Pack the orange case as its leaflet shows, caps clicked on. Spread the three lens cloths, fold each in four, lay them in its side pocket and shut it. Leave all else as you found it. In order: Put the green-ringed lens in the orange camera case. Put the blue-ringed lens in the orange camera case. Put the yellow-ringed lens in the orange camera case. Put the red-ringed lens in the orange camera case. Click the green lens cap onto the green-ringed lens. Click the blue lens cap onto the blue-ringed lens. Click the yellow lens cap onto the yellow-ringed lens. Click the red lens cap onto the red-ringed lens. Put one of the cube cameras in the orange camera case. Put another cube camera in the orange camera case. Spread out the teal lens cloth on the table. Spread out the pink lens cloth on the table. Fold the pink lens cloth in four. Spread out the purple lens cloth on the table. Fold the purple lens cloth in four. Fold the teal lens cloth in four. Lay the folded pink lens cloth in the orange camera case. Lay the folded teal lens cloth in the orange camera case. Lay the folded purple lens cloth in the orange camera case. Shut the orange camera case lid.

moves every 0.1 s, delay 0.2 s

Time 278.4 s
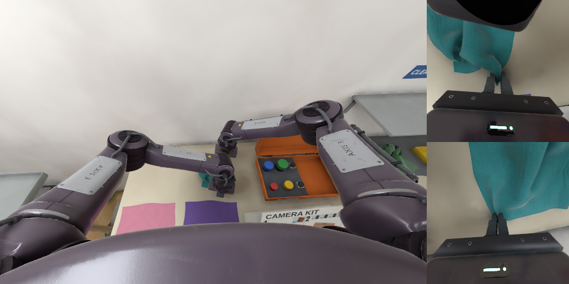C555 R515680352498598522401495513002e567563310 L508680305499599516598504480011e441580300 E497554

R499485499503501500500 L497485499502501501500
R500483499503504501500 L493484500502504501500
R501482500503508502500 L487483502503507502500
R500482500502509503500 L484482503503510502500
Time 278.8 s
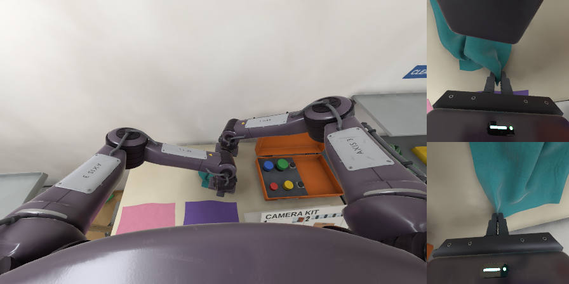C555 R515674352498597526401494516002e570560310 L507674305499598519597506478011e440577301 E497554

R500483499502509503500 L484482504502510502500
R500483499503510503500 L484483504502509503500e487482505
R501482500503510503500 L484483505502510503500
R501482500502509503500 L485483506502510503500
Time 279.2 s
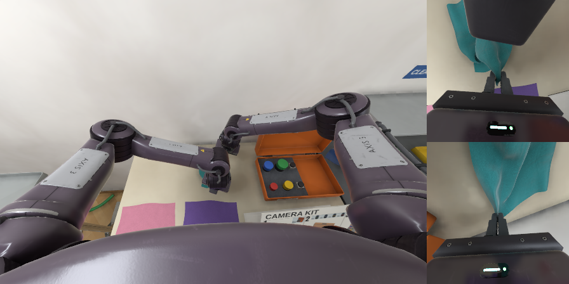C555 R515666352498595530405488530002e575557309 L500666307498597523593510464011e434570303 E497554

R500483500502509503500 L485483506502509503500
R500484500502510503500 L485483507502509503500
R500483501502510503500 L485483508503510503500
R500483501502509503500 L486484509503510503500
